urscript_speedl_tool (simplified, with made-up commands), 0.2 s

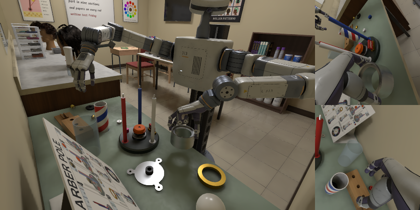R -295 248 675, -1 100 0, -19 0 -98, 62, tips 15 8 124, 24 85 126, 6 85 125, -10 40 66, -21 40 59. L 121 365 529, -14 96 -23, 86 0 -51, 89, tips 16 4 125, 24 -101 126, 6 -99 125, -10 -41 57, -22 -41 51. Base. Camera 470, 2 44 90, 100 -5 0

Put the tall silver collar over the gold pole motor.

right: speedl(in_tool([0.000, 0.000, 0.000, 0.00, 0.00, 0.00]), a=5)
right: rq_move(90)
right: set_thumb([0.000, 0.000, 0.000])
right: set_index([0.000, 0.000, 0.000])
right: set_middle([0.000, 0.000, 0.000])
right: set_ring([0.000, 0.000, 0.000])
right: set_little([0.000, 0.000, 0.000])
left: speedl(in_tool([-0.019, -0.079, -0.211, -0.07, 0.00, -0.24]), a=5)
left: rq_move(60)
left: set_thumb([0.000, 0.000, 0.000])
left: set_index([0.000, 0.000, 0.000])
left: set_middle([0.000, 0.000, 0.000])
left: set_ring([-0.004, -0.007, -0.006])
left: set_little([0.000, 0.000, 0.000])
set_base([0.000, 0.000, 0.00])
